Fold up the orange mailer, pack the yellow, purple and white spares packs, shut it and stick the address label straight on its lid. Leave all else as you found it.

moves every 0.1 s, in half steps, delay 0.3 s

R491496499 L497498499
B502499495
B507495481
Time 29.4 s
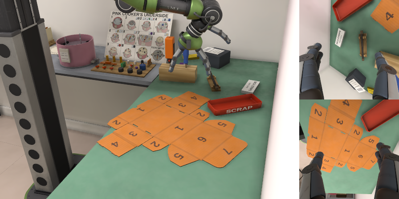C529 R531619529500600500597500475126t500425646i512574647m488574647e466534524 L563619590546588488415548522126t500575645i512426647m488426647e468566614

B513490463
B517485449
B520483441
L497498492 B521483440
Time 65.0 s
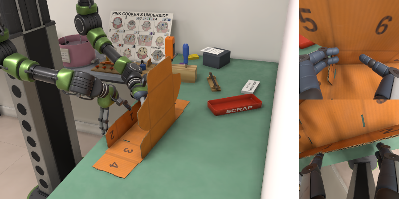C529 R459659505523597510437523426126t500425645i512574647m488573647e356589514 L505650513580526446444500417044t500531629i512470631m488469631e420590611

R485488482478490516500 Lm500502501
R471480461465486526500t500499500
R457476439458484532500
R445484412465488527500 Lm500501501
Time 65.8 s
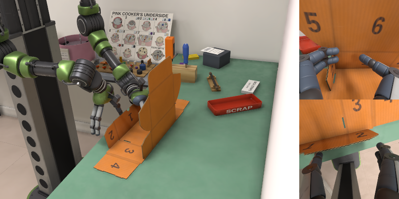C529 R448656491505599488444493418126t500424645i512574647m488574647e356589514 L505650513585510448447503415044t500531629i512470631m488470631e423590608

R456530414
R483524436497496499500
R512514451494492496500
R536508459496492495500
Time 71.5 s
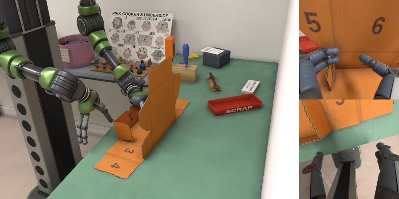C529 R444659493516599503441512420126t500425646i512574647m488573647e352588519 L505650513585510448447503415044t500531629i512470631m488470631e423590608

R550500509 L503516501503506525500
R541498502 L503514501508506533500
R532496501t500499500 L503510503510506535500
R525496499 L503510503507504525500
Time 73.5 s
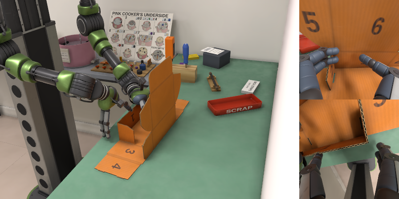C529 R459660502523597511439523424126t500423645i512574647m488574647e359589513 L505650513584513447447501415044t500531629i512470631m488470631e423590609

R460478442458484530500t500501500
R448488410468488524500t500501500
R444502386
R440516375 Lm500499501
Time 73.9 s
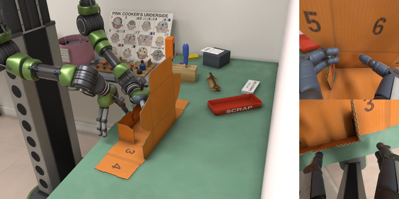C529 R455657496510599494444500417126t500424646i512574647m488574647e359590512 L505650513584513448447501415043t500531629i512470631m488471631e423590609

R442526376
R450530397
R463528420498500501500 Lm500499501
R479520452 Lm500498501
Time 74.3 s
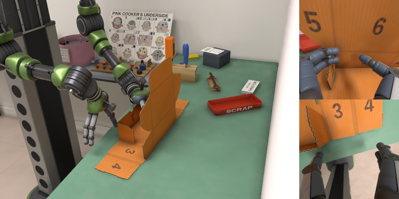C529 R444658477504599487447491416126t500425646i512574647m488574647e361590515 L505650513584513448447501415043t500531629i512470631m488471631e423590609

hold
hold
hold
hold
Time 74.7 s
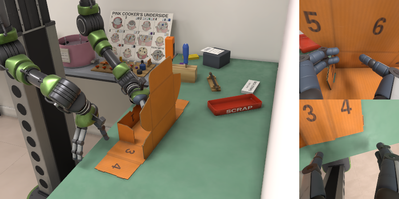C529 R439662466504599487447491416126t500425646i512574647m488574647e364590515 L505650513584513448447501415043t500531629i512470631m488471631e423590609

R519500487
R537500472
R563500450 Lm500498500
R582502434500498500500
R599502420
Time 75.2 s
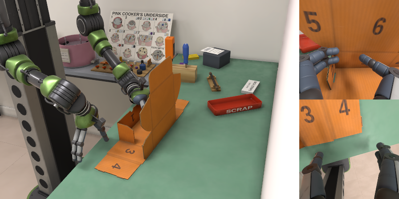C529 R441662464504599486447491416126t500425646i512574647m488574647e366590513 L505650513584513448447501415043t500531629i512470631m488470631e423590609

R607500413
R606498406 Lm500498501
R605498407
R603498420
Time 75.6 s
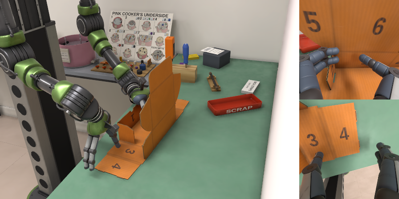C529 R456662452504599486447491416126t500425646i512574647m488574647e381590500 L505650513584513448447501415043t500531629i512470631m488470630e423590609

R599500445
R583500489
R560500530500498500500
R524502549503496501500 Lm500498502
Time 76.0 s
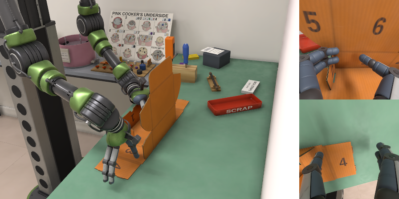C529 R473662438504599487447491416126t500425646i512574647m488574647e398584485 L505650513584513448447501415043t500531629i512470631m488470630e423590609

R494502547503492501500
R472500540502496499500
R462500535499502496500
R460500536495510493500
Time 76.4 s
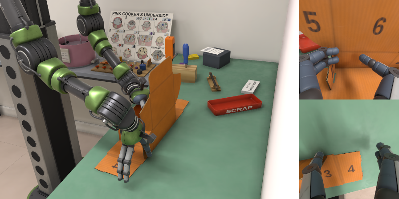C529 R479662443504599487449491414126t500425646i512574647m488574647e402583485 L505650513584513448447501415043t500531629i512470631m488470630e423590609

R461500540492516490500
R468500546489520487500
R474500552489522487500 Lm500497501
R484500557488522485500
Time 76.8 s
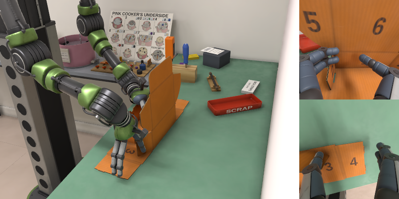C529 R472662449507599485445491417126t500425646i512574647m488574647e392587493 L505650513584513448447501415043t500531629i512470631m488470631e423590609

R491502558490524484500
R496504559490526484500
R500504558492526484500t500498499
R506506557491526482500
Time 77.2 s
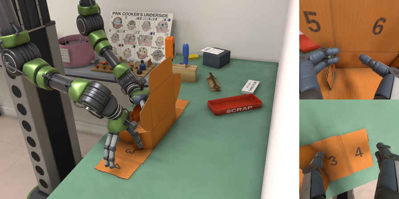C529 R469662458512597477434491426126t500426646i512574647m488574647e379590503 L505650513584513448447501415044t500531629i512470631m488470631e423590609

R512506557491524482500t500496498
R522506556495520485500t500494498 Lm500498501
R530506549496514489500t500495498
R539504537
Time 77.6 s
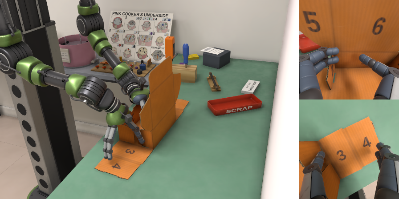C529 R469662468517594470422494437126t500427646i512574647m488574647e370591509 L505650513584513447447501415044t500531629i512470631m488470631e423590609

R543504525
R536502512 Lm500498501
hold
hold
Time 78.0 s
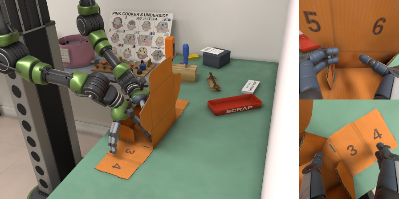C529 R474663474520592467418497442126t500424645i512574647m488574647e370591509 L505650513584513448447501415044t500531629i512470631m488470631e423590609

Rt500499499
Rt500500499
hold
R494500496t500510501i500492500m500492500
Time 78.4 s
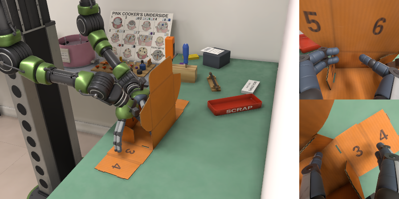C529 R477663475520592467418497442126t500423645i512574647m488574647e372591508 L505650513584513448447501415044t500531629i512470631m488470631e423590609

R481500490t500515501i500488500m500488500
R470500481501500502500t500514501i500489500m500489500 Lm500498501
R467500474501496504500t500512500i500490499m500490499
R471500466503490508500t500512500i500489500m500489500
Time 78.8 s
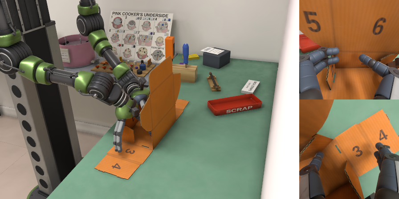C529 R475663475520592467418497442116t500432645i512566647m488566647e371591508 L505650513584513448447501415044t500531629i512470631m488470631e423590609

R479498459504484511500t500512500i500489500m500489500
R487496453505480513500t500512499i500488500m500488500
R494496449507478514500t500512493i500489496m500489496
R494498449509478514500t500512488i500489491m500488491
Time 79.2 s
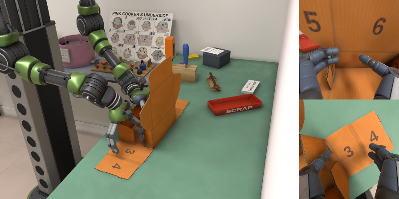C529 R470662469519593469421496438087t500448646i512553647m488552647e369591509 L505650513584513448447501415044t500531629i512470631m488470631e423590609

R492500450511478513500t500512486i500487485m500487485 Lm500499501
R487504452514476510500t500511490i500488488m500489488
R481506454518476508500t500510495i500489493m500490493
R477506455520478508500t500502498i500499500m500500501
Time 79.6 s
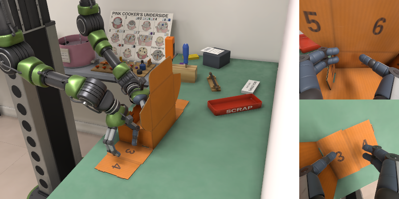C529 R468662461515596476430493429055t500464635i512536638m488536638e376591506 L505650513584513448447501415044t500531629i512470631m488470631e423590609

R475506454521478505500t500512495i500492497m500492497 Lm500498501
R473506454521478505500t500504498i500497498m500497498
R473506454521478505500t500509497i500492497m500491496
R476510458521478505500t500496503i500500501m500500501
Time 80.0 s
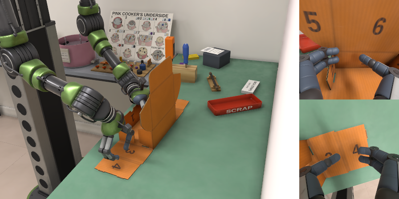C529 R464663454514598489441499419038t500473629i512528632m488528632e382590500 L505650513584513448447501415043t500531629i512470631m488470631e423590609

R478518463523480504500m500501501
R486528473525484504500t500495502
R493536488525490504500
R501534496520494503500i500501500
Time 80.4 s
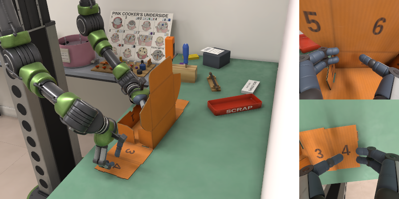C529 R459664447512599503452509413031t500476629i512524630m488524630e388588491 L505650513584513448447501415044t500531629i512470631m488470631e423590609

R503522501513498502500
hold
hold
hold
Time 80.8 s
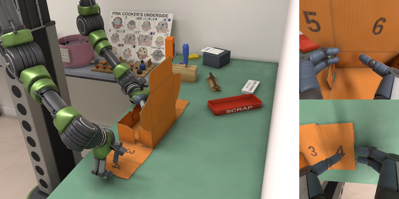C529 R458670445511598516456519412034t500474629i512525631m488525630e394584482 L505650513584513448447501415044t500531629i512470631m488470631e423590609

hold
R514488516492500490500
R529472534484502478500
R550450561473502461500
R563432581465502449500
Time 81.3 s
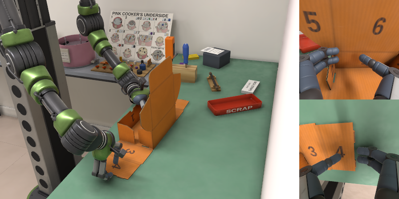C529 R458670446511598516456520413034t500474629i512525631m488525630e394584482 L505650513584513448447501415044t500531629i512470631m488470631e423590609

R575426601461502446500
R579430612461504452500
R576452621468506471500
R569478620476508487500
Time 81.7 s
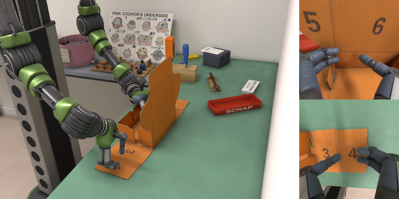C529 R467661455532595501459515410034t500474629i512525631m488525630e381590500 L505650513584513448447501415044t500531629i512470631m488470631e423590609

R549516589484508497500
R528546549
R509552512
R497540491
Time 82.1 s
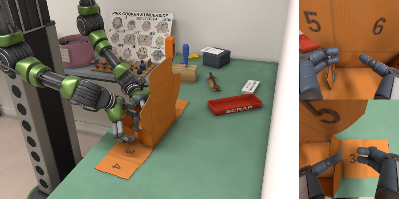C529 R479654474546587482457504410034t500474629i512525631m488525630e372591508 L505650513584513448447501415044t500531629i512470631m488470631e423590609

R490522478
R489506476
R497480486
R500456494
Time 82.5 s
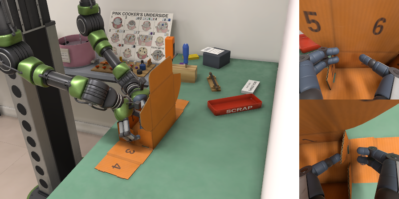C529 R481661477546586480456502410034t500474629i512525631m488525630e372591508 L505650513584513448447501415044t500531629i512470631m488470631e423590609

R489454470506496498500
R470470434515492499500t500502500
R449506399525492510500
R436538387533494526500
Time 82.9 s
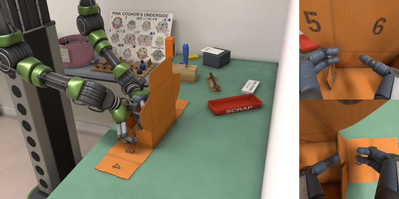C529 R479657475546586480456503410035t500472630i512525631m488525630e371591508 L505650513584513448447501415043t500531629i512470631m488470631e423590609

R428562390537496544500
R429572398539496556500
R438564416536498553500
R452548437528498543500
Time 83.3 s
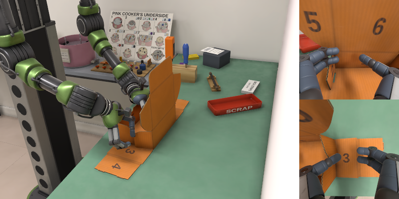C529 R470658460540591495459513410034t500474630i512525631m488525630e380590500 L505650513584513448447501415044t500531629i512470631m488470631e423590609

R470528464517500528500
R486514484
hold
hold
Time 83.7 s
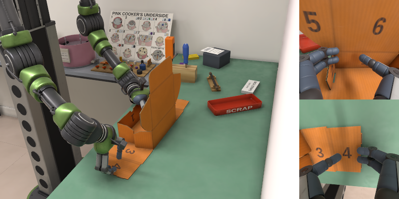C529 R460669446514598514456519412034t500474630i512525631m488525630e393585483 L505650513584513448447501415044t500531629i512470631m488470631e423590609

hold
R503510503
R505518507501498502500
R508518510
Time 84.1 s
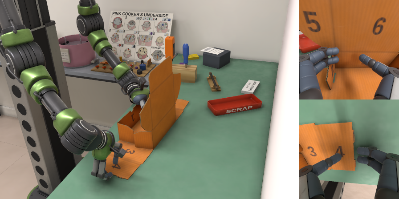C529 R458670445510598516455519413034t500474630i512525631m488525630e394584482 L505650513584513448447501415044t500531629i512470631m488470631e423590609

R509510512
R509504514
R507502514
R506502511504500499500
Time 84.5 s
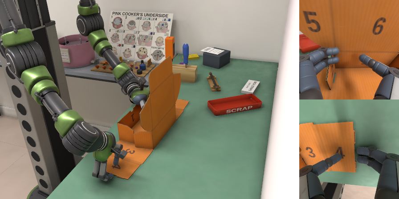C529 R459672446510598516456519412033t500474630i512525631m488525630e395584481 L505650513584513448447501415044t500531629i512470631m488470631e423590609

R504500505506500498500 Lm500499500
R503494503509500495500
R503490503512500493500
R503486503514500493500i500498500m500498500 Lm500499501
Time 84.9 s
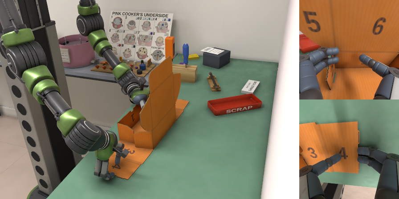C529 R459672448510598517456519412035t500474630i512526631m488526630e395584481 L505650513584513448447501415044t500531629i512470631m488470631e423590609

R503482503514500493500i500497499
R503482503514500493500
R504482505516500492500i500496499m500496499
R505482507516500492500
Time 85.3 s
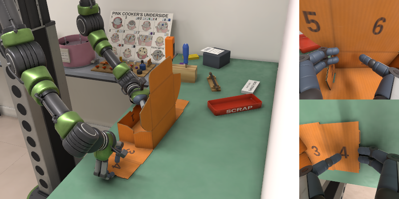C529 R460670448513596523457527414036t500474630i512527631m488527631e395583479 L505650513584513448447502415044t500531629i512470631m488470630e423590609

R505482507518500491500i500495498m500495499
R505480509517500494500 Lm500500501
R509478512515500495500i500494498m500494499
R510474516514500493500i500494498
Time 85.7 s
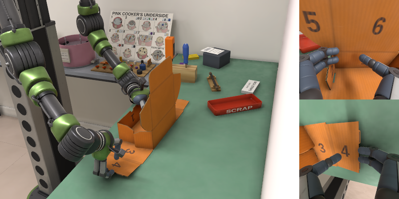C529 R460667448518593531458536417036t500474630i512528631m488528631e396582477 L505650513584513447447502415044t500531629i512470631m488470630e423590609

R512468521516500492500m500493499
R514466527518498491500i500493498m500493499
R515466531520498491500m500493499 Lm500500501
R515468529518500491500
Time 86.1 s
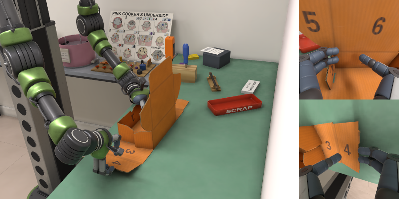C529 R460662449521590539459544420036t500474630i512527631m488527631e396582475 L505650513584513447447502415044t500531629i512470631m488470630e423590609

R511476519512500493500
R497498492496500501500i500498501m500498502 Lm500500501
R484522468479500512500i500500501m500500502 Lm500500501
R480538456471500515500i500503501m500503501
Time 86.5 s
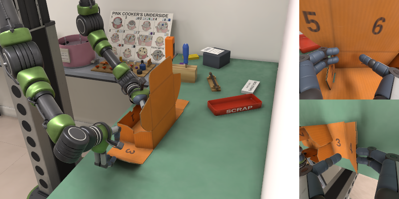C529 R462656452525585547462553424030t500474630i512521629m488522628e395582476 L505650513584513447447502415044t500531629i512470631m488470631e423590609

R483542464473500514500i500504501m500504501
R492532477482500509500i500504501
Rm500502500
hold
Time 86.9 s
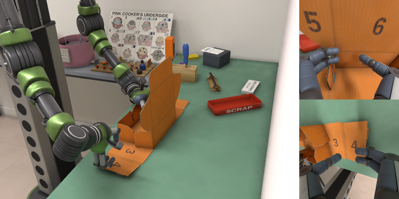C529 R459659448521590538460544419031t500474630i512522630m488522630e395582476 L505650513584513448447501415043t500531629i512470631m488471631e423590609

hold
hold
R503514503493500505500 Lm500499501
R506530504484500508500
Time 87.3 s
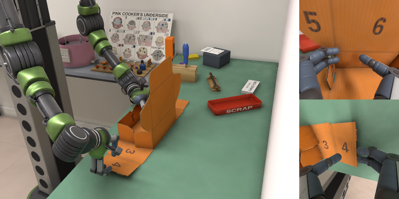C529 R458662446518593533459538417033t500474630i512525630m488525631e395582476 L505650513584513448447501415043t500531629i512470631m488470631e423590609

R508548505475500513500
R510554509471500515500
R516542520
R520520531496500501500
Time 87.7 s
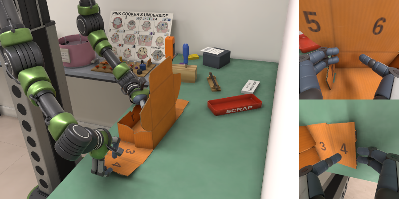C529 R459666446515595526457530415033t500474630i512525630m488525631e395583478 L505650513584513448447501415044t500531629i512470631m488470631e423590609

R523496541519500489500
R525478544537500480500
R525464544543500478500
R523454541540500481500
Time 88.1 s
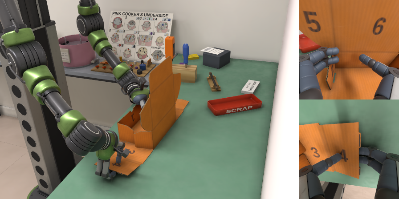C529 R461671450512597522457525413034t500474630i512525631m488525631e396583481 L505650513584513448447501415043t500531629i512470631m488470631e423590609

R523448541531500485500
R523444541526500489500
R524444542518500491500i500499500
R523442545512500493500
